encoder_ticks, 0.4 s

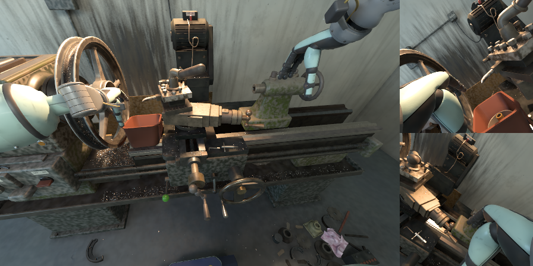R joints 110 69 -79 116 -98 88 -134, 499 -320 348, 0 0 -100, 100 0 0, 96, tips 15 -12 123, 21 106 124, 4 106 125, -13 107 122. L joints 90 52 -90 112 33 -64 74, 649 209 206, 38 0 -92, -92 0 -38, 96, tips 15 10 124, 21 -104 125, 4 -104 126, -13 -104 122. Torso joints 376. Camera 132 -11 519, 75 -10 -66, -13 -99 0
3305,2838,1150,3368,936,3050,525,96,15,-12,123,21,106,124,4,106,125,-13,107,122,3067,2636,1025,3317,2421,1317,2891,96,15,10,124,21,-104,125,4,-104,126,-13,-104,122,376

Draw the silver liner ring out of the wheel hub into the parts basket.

3309,2837,1146,3367,937,3049,525,96,15,-12,123,21,106,124,4,106,125,-13,107,122,3100,2644,1015,3327,2451,1310,2884,96,15,9,124,21,-104,125,4,-104,125,-13,-105,122,375
